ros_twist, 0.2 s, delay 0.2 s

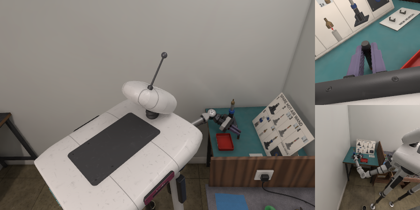R 806 -112 62, 9 -95 -30, -100 -10 0, 14. Base. Camera -225 -500 1154, 51 60 -62, 70 -71 -11

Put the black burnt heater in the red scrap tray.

twist: {linear: {x: -0.027, y: 0.006, z: 0.157}, angular: {x: 0.54, y: 0.02, z: -0.36}}
gripper: {position: 0.000}
cmd_vel: {linear: {x: 0.000, y: 0.000}, angular: {z: 0.00}}
